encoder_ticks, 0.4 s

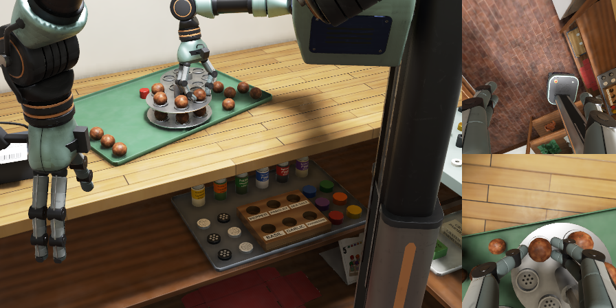R joints -3 46 89 57 -94 -41, 366 -452 946, -15 19 -97, 77 64 0, 35, tips 0 -26 146, 12 26 147, -12 26 147. L joints -33 138 119 116 -38 121, 418 366 1153, 0 0 -100, 0 -100 0, 126, tips 0 75 145, 12 -74 147, -12 -74 147. Torso joints 894. Base. Camera 143 951 1620, 8 -85 -52, -100 -9 -1
2009,2571,3056,2692,973,1580,35,0,-26,146,12,26,147,-12,26,147,1670,3619,3404,3372,1610,3430,126,0,75,145,12,-74,147,-12,-74,147,894,0,0,2048

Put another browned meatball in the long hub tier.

1998,2640,3107,2766,962,1639,44,0,-31,146,12,30,147,-12,30,147,1670,3619,3405,3371,1610,3431,126,0,75,145,12,-74,147,-12,-74,147,894,0,0,2048
